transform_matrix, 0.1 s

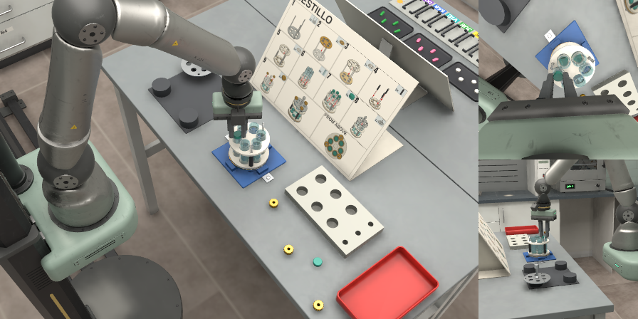R 423 -89 961, 0 0 -100, 83 -56 0, 18. Base. Camera -67 -767 2004, 35 47 -81, 81 -59 0
matrix: 0.557 0.831 -0.003 0.423 0.831 -0.557 0.001 -0.089 -0.001 -0.003 -1.000 0.961; gripper: 0.018
base: 0.000 0.000 0.000

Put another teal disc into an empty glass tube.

matrix: 0.557 0.831 -0.003 0.424 0.831 -0.557 0.000 -0.089 -0.001 -0.002 -1.000 0.960; gripper: 0.014
